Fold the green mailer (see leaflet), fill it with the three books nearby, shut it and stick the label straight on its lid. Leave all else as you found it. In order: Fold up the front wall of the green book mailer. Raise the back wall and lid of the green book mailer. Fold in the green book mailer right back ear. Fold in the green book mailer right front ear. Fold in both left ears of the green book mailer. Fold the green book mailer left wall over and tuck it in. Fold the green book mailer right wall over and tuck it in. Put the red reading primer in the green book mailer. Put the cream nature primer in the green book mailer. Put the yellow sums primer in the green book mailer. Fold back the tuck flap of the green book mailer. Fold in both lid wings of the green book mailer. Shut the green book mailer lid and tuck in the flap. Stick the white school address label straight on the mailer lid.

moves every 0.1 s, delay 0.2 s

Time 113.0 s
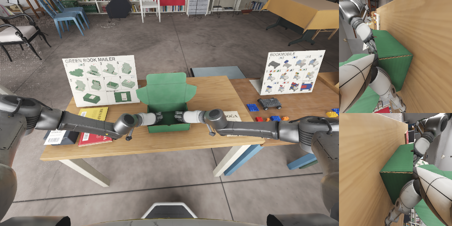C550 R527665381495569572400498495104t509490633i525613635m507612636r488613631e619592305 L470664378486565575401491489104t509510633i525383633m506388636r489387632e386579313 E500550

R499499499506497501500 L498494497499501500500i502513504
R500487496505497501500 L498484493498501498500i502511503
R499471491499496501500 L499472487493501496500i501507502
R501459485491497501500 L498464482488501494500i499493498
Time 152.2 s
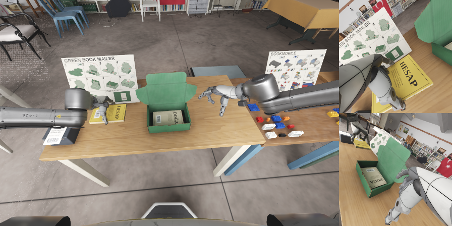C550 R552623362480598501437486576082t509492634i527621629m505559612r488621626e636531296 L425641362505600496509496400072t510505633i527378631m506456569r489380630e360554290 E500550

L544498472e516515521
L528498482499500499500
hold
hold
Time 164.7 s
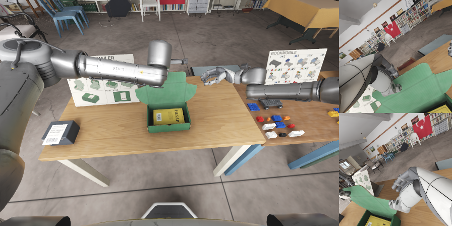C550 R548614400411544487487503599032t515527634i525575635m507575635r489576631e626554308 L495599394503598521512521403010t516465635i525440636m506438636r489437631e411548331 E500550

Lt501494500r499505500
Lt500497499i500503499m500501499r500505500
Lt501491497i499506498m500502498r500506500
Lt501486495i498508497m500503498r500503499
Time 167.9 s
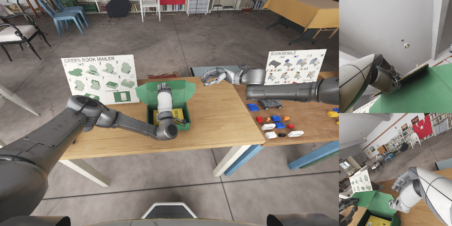C550 R548614401411544487487503599032t515527634i525575635m507575635r489576631e626555309 L496616387491522597507597478000t517459634i525444636m506443636r488442632e425591324 E500550

Lt501485495
Lt501484494
R499499498501500500500 Lt501492498i499505499m500503499r500501500
R499499496502500500500 Lt500500501i500501500m500501500r500500501
R500499496502500500500 L499498495495500499500t500501500i500499500m500499500r500499500
L500491488489500499500e487502496
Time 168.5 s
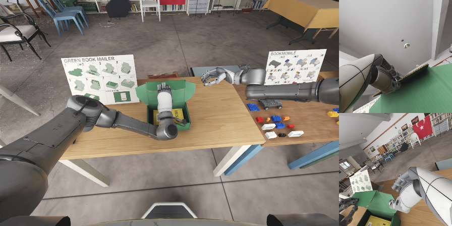C550 R548614400411544487487502599032t515527634i525575635m507575635r489576631e627556308 L496616387491522597507597478001t517460635i525444636m506442636r488442632e425591324 E500550

R499499498 L501485485485501498500t500500499i500499499m500499499r500499499e482504494
L500481486485501498500t500501499r500498500e482505493
L500479486486501498500t499505500i500495500m500495500r500495500e486502495
L501478484486501499500t499508500i500488499m500490500r500491500e490496499
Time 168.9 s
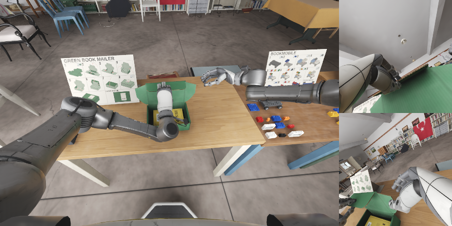C550 R548614400411544488487500599032t515527634i525575635m507575635r489576631e627556308 L496612383492538592509592462004t517461634i525442636m506441636r488441632e418592322 E500550

L501478482487501499500t498510500i499486499m500489500r500491499e494493502
L501478481488501498500t498510500i500488500m500489500r500490499e497492503
L492483484488501496500m500493500r501492500
L476492488488502491500t500503500
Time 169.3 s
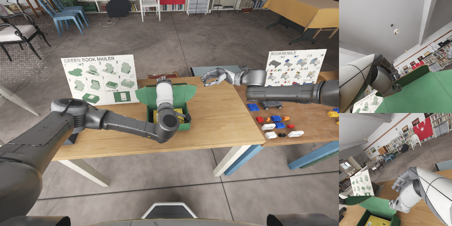C550 R548614400411544488487500599032t515527634i525575635m507575635r489576631e627556307 L497604376494557582510582444024t515470634i524430635m506430636r488431631e415590322 E500550

L464498491488503488500t500499500
L460500492488504487500t500499500r500499500e447495477
L461500492488504487500e447490475
L462500492488504486500e448487471
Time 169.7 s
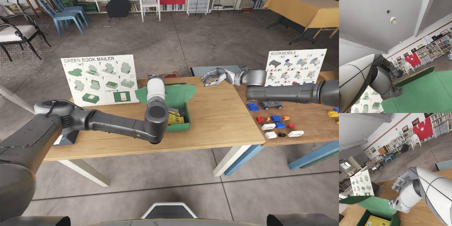C550 R548614400411544488487500599032t515527634i525575635m507575635r489576631e627556307 L485602370508572569518567428032t515474634i525425636m506425636r489425632e398589315 E500550

L463500492488504486500e449484468
L462501492488504487500e450481464
L463502494488504487500e453478462
L465502497488505486500
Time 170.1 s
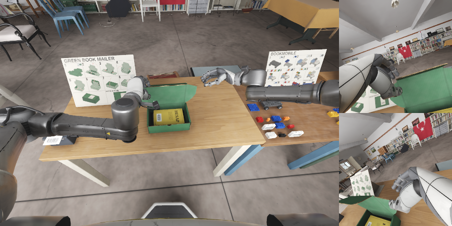C550 R548614400411544488487500599032t515527634i525575635m507575635r489576631e627556308 L472603367526579555525550417032t515474634i525425636m506425636r489424631e376582301 E500550

L468504502489505485500
L472506508491506485500
L477507514493507484500
L480508519495507483500
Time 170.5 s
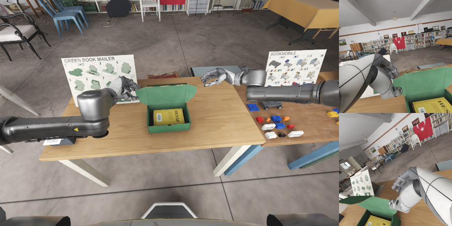C550 R548614400411544488487500599032t515527634i525575635m507575635r489576631e628556308 L459605367546580539526530408032t515474634i525425636m506425636r489424631e361573285 E500550

L483510523495506483500
L484511524495506483500
L485511525496507483500
L485512524496507484500
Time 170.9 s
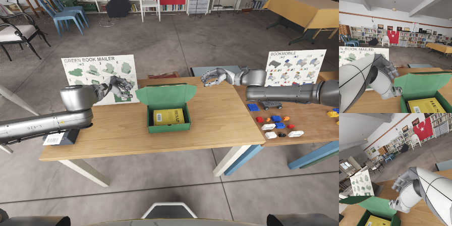C550 R548614400411544488487500599032t515527634i525575635m507575635r489576631e628556308 L452609374568569526522515404032t515474634i525425636m506425636r489424631e357573278 E500550

L485513524496506484500
L486512524496506483500
L489509519497505487500
L495503510499502494500
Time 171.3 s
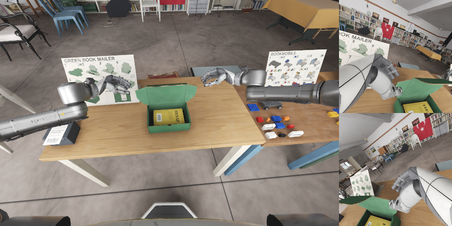C550 R548614400411544488487500599032t515527634i525575635m507575635r489576631e628556308 L446614385587548512512502401032t515474634i525425636m506425636r489424631e359574281 E500550

hold
hold
hold
R500499499
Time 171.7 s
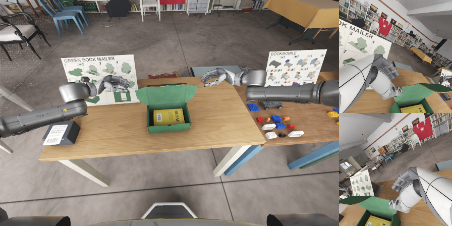C550 R548614400411544488487500599032t515527634i525575635m507575635r489576631e628556307 L445614388589544510510500401032t515474634i525425636m506425636r489424631e360574283 E500550

hold
R501500500 L501500499
hold
hold
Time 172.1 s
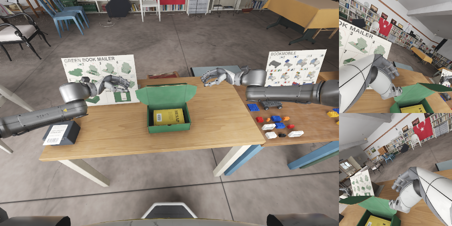C550 R548614400411544488487500599032t515527634i525575635m507575635r489576631e628556308 L445615388589544510511500401032t515474634i525425636m506425636r489424631e360574283 E500550

hold
R484507495501501500500t500502500i500497500m500497500r500497500 L516506499500499500500t501496500i500505500m500504500r500504500
R469514492501502500500t501504500i500496500m500496500r500495500 L530514500500497500500t501494500i500506500m500506500r500505500
R466516493500502501500i500495500m500496500r500495500 L533516501i500507500r500505500
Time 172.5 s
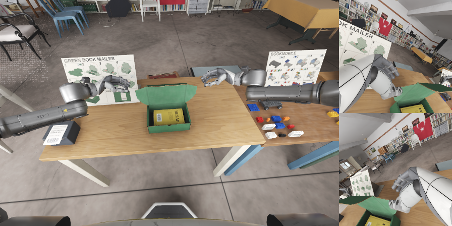C550 R544617399411544489487500599029t515528634i525573635m507574635r489574631e627558308 L449617388589544511512500401028t515472634i525428636m506427636r489426631e361577284 E500550

R472513495t500503500i500495500m500496500r500495500 L527513502t501495500i500507500m500506500r500505500
R483507496t500503500i500495500m500496500r500495500 L516507501t501496500i500507500m500506500r500505500
Ri500495500m500496500r500495500 L506502499t501496500i500507500m500506500r500505500
R499499498t500503500i500495500m500496500r500495500 L501499498t501496500i500507500m500506500r500506500
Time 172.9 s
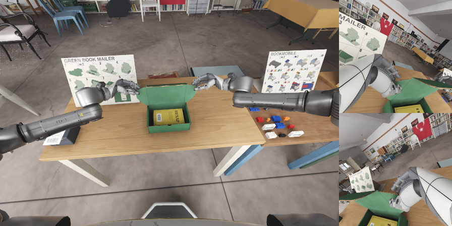C550 R534621397411544490489500599021t515531634i525568635m507569635r489568631e625567308 L458621389589544512513500401016t516466634i525435636m506433636r489432632e367588286 E500550

Rt500503500i500495500m500496500r500495500 Lt501496500i500507499m500506499r500506500
Rt500503500i500495500m500496500r500495500 Lt501496500i500506499m500506499r500506500
Rt500503500i500495500m500495500r500495500 Lt501496500m500505500r500506500
Rt500503500i500495500m500495500r500495500 Lt501496500i500501500m500504500r500506500
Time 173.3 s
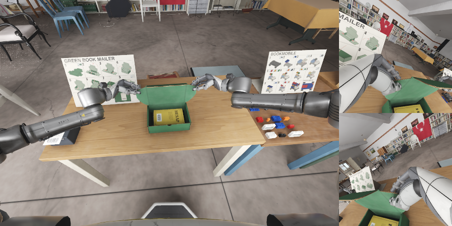C550 R534622398411544490489500599011t516535634i525561636m507564635r489561631e625568308 L458622389589544512513500401002t517461634i525443636m506442635r489440632e367588286 E500550

Rt501503500i500495500m500495500r500495500 Lt500498499i499502499m500499500r500506500
Rt501504500i500496500m500495500r500496500 Lt501493497i499504498m500500498r500505500
Rm500495500 Lt501488495i498507497m500501498r500503499
Rt500501500 Lt501486496m500502499r500504498
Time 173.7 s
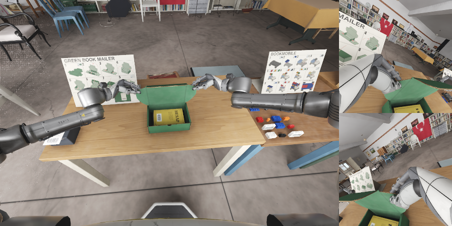C550 R534621398411544490489500599003t517538634i525556636m507558635r489556632e625568308 L458621389589544512513500401001t517461634i525444635m506443635r489445632e367588286 E500550

Rt500503499i499496499m500500499r500496500 Lt501487496
Rt501509497i499494497m500500498r500495500 Lt501488496
Rt501513496i498492497m499499499 Lt501488496
Rt501512496m500498499r500496498 Lt501488496
